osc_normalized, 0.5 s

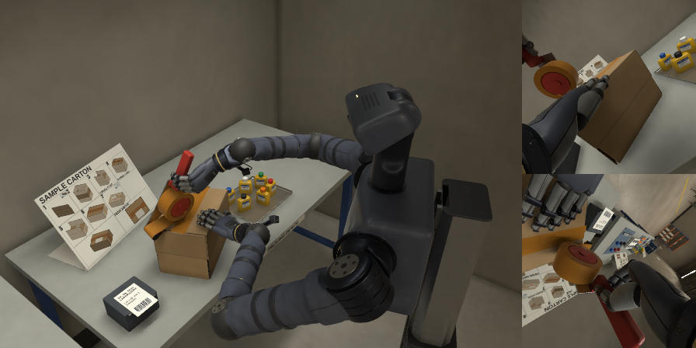R 653 -140 368, 98 -10 -15, 1 86 -51, 0, tips 38 44 119, 17 64 126, 4 49 123, -12 51 120, -27 53 108. L 537 -175 135, 41 -21 -89, -80 39 -46, 30, tips 56 -104 74, 27 -143 97, 4 -153 102, -18 -145 97, -40 -123 85. Base. Camera 44 827 1088, 28 -79 -54, -95 -32 -2

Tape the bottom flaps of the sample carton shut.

[-0.042, 0.437, -0.040, -0.071, -0.025, -0.003, 1.00, 0.003, 0.006, -0.007, 0.000, 0.000, 0.000, 0.001, -0.009, -0.005, 0.000, -0.010, -0.006, 0.000, 0.000, 0.000, 0.000, 0.000, 0.000, 0.000, 0.000, 0.000, 0.69, 0.000, 0.000, 0.000, 0.000, 0.000, 0.000, 0.000, 0.000, 0.000, 0.000, 0.000, 0.000, 0.000, 0.000, 0.000, 0.000, 0.000, 0.000]
